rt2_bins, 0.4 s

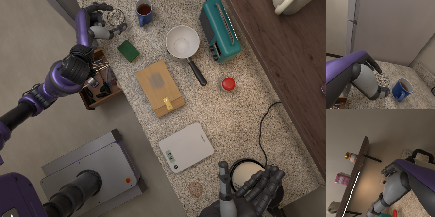R 899 -117 346, 63 76 17, 77 -59 -23, 168, tips 26 -18 216, 37 182 218, 7 183 219, -22 184 213, -49 181 180. L 744 674 94, 81 15 -57, 18 -98 0, 52, tips 27 -27 218, 26 -130 219, 12 -79 109, -18 -75 98, -39 -73 89. Camera 725 160 1074, 2 5 -100, 89 -46 0

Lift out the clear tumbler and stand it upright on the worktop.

0 128 128 128 128 128 128 0 128 128 128 128 128 128 128 128 128 128 128 128 128 128 128 132 105 173 129 133 120 114 128 150 128 128 100 128 127 130 142 128 131 138 128 130 137
